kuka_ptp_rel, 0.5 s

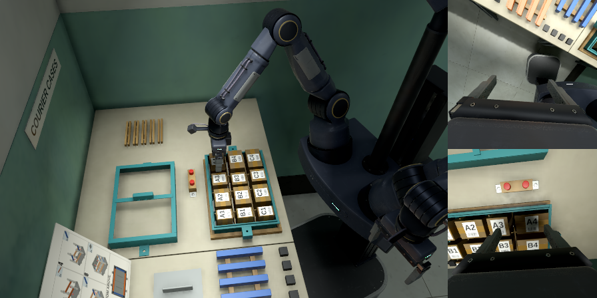R joints -1 29 -11 105 -22 43 28, 452 -279 124, 4 -2 -100, -34 -94 0, 92. L joints -17 -14 -21 113 -26 80 1, 289 333 311, 0 0 -100, 0 -100 0, 110. Torso joints 577. Base. Camera 820 522 1135, -30 -60 -74, -90 45 0

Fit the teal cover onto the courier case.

R: PTP_REL {A1 1.49, A2 17.38, A3 2.21, A4 -31.87, A5 2.90, A6 8.96, A7 -3.61}
R: GRIP(38.4)
L: PTP_REL {A1 0.00, A2 -0.08, A3 0.03, A4 0.05, A5 -0.02, A6 0.03, A7 0.02}
